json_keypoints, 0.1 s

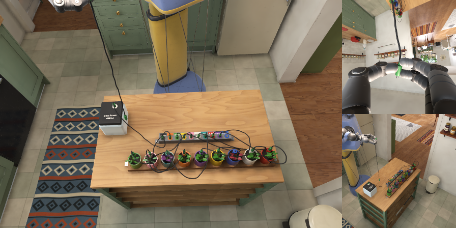R 596 -637 1715, 71 58 -39, -58 80 15, 3, tips 0 -14 158, 15 11 159, -15 13 160. Base. Camera 1198 -736 2071, -45 23 -87, 52 85 -4
{"arm": {"points": [510.6, -707.1, 1762.3, 602.5, -646.4, 1713.3, 589.4, -628.1, 1716.7], "thumb": [0.0, -13.6, 158.0], "index": [15.2, 10.5, 159.3], "middle": [-15.2, 12.8, 159.7]}, "base": [0.0, 0.0, 0.000]}

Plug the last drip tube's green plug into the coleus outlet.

{"arm": {"points": [499.4, -664.2, 1765.9, 587.6, -608.7, 1705.6, 575.5, -592.7, 1705.9], "thumb": [0.0, 6.8, 142.5], "index": [15.2, -6.9, 148.6], "middle": [-15.2, -6.0, 148.1]}, "base": [0.0, 0.1, 0.000]}
